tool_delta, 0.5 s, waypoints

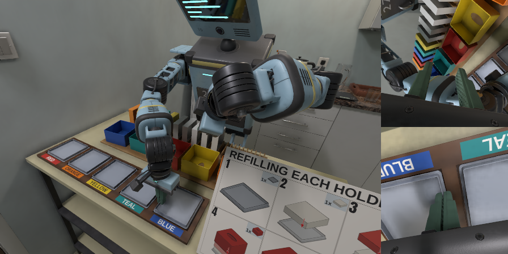R -69 510 408, 1 100 0, -89 1 47, 1. L 49 229 449, -15 66 73, -20 70 -68, 37. Base. Camera 1339, 3 49 87, 100 -5 0

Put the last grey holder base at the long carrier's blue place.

R500500503499500500512 L525467554510510543501 B500500500
